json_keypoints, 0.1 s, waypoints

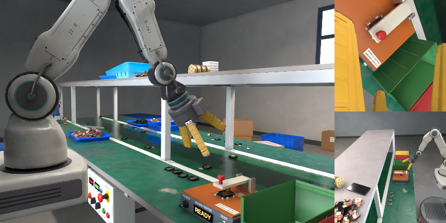R 494 -115 219, 56 -15 -82, 79 -21 57, 101. Camera -35 -685 377, 56 82 -8, 83 -56 1
{"arm": {"points": [427.1, -96.9, 316.8, 446.0, -101.9, 183.9, 541.5, -127.3, 253.4]}}

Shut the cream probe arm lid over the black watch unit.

{"done": true}
